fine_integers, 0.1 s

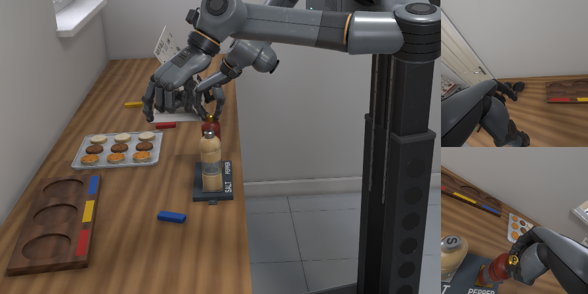R 426 -97 1034, 0 -1 -100, 83 -56 0, 17, tips 17 31 123, 25 65 125, 6 63 124, -14 42 57. L 601 337 1221, 7 -19 -98, -91 -42 1, 46, tips 17 -4 124, 27 -88 125, 6 -44 75, -13 -40 66. Base. Camera 751 1391 1610, -21 -89 -41, -97 25 -6
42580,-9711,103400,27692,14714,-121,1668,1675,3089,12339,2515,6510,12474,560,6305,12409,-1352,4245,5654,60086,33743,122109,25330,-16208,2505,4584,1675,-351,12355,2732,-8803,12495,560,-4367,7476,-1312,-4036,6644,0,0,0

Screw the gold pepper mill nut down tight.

42515,-9691,103487,27666,14781,-128,122,1973,4887,11739,2415,5459,12123,560,5545,12108,-1341,4249,5645,60033,33725,122139,25331,-16210,2510,4564,1667,-322,12360,2734,-8768,12489,560,-4368,7488,-1316,-4036,6654,-5,-2,0
